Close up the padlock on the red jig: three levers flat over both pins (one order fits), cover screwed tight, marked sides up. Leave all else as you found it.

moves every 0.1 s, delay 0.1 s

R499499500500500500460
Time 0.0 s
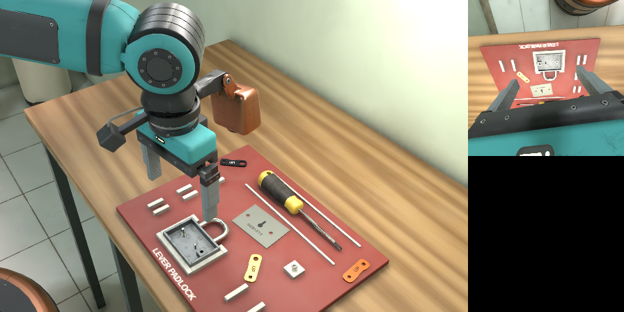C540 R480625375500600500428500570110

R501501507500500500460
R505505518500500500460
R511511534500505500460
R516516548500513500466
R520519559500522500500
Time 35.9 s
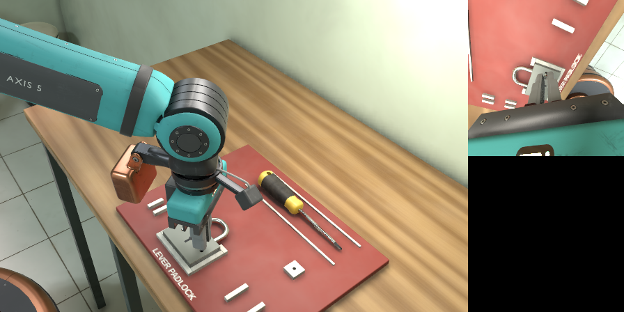C540 R486649373500600500468500405008

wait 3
R499499500
R499501500
R499503500
R499504500
R499504500
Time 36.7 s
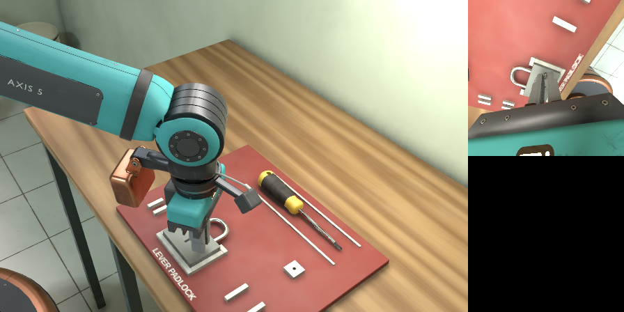C540 R486651373500600500468500405008

R499504500
R499503500
hold
hold
hold
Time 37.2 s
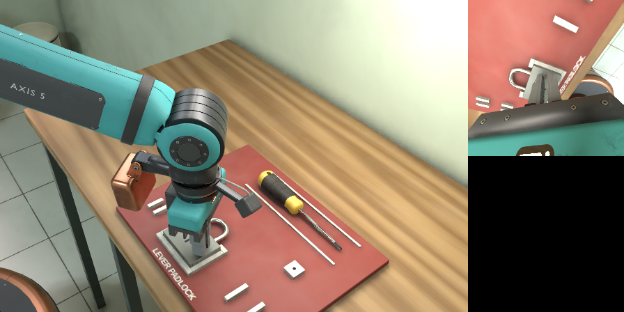C540 R486652373500600500468500405008

R499499500500522499500
R499499500500545499500
R499499500500564499500
R499499500500571500500
R499499500500574500500
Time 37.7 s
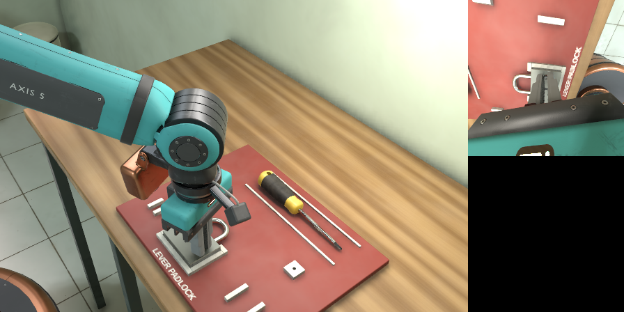C540 R486652373500600500423500436008

R499499500500575500500
R499499500500576499500
R499499500500576499500
R498499500500576499500
R498499500500575500500
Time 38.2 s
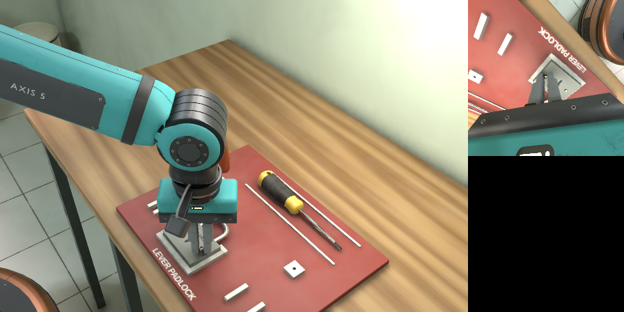C540 R486652373500600500402500522008

R498499500500575500500
R499499500500576500500
R499499500499576500500
R499499500499576500500
R499499500499576500500
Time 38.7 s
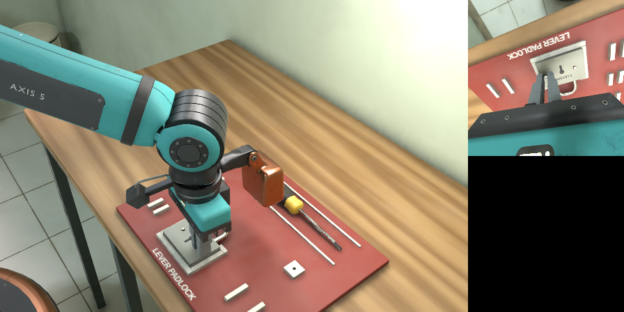C540 R486652373500600500467500595008

R499499500500576499500
R499499500500576499500
R498499500499575500500
R498499500500575500500
R498499500500575500500
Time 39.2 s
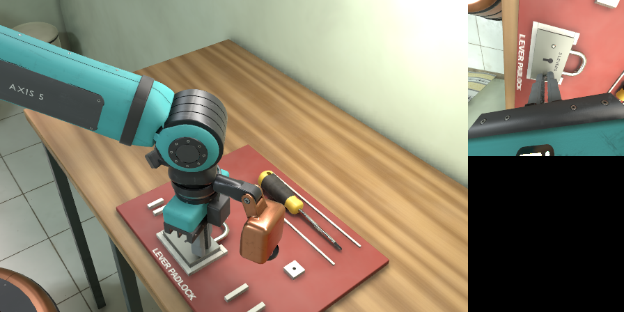C540 R486652373500600500564500577008

R499499500500576500500
R499499500500576500500
R499499500500576500500
R499499500500576500500
R499499500500576500500
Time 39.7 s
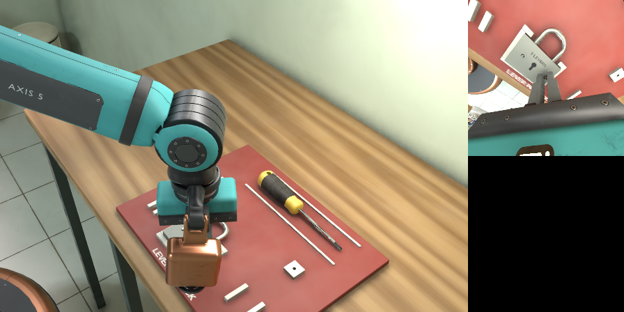C540 R486652373500600500599500486008

R499499500500576500500
R499499500500576500500
R499499500500573500500
R499499500500558500500
R499499500500536500510
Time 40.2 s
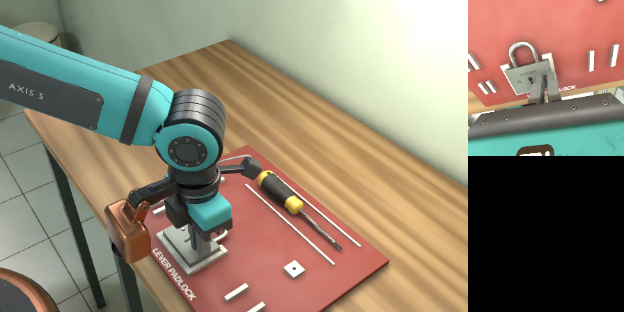C540 R486653373500600500541500409008

R499499500500499500507
R499499500500466500500
R499498500501443500500
R499498500500432500500
R499498500500428500500
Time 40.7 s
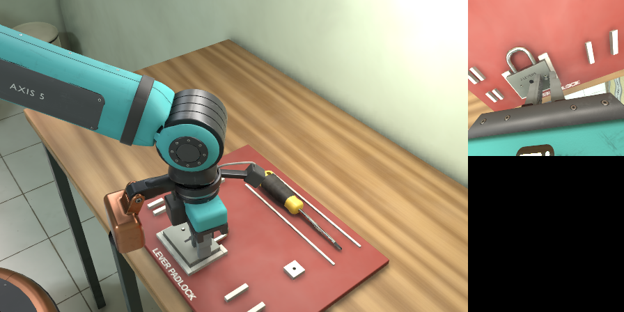C540 R486653373500600500564500424015

R499499500500427500500
R499499500500427500500
R499499500500427500500
R499498500500427500500
R498498500500426499500
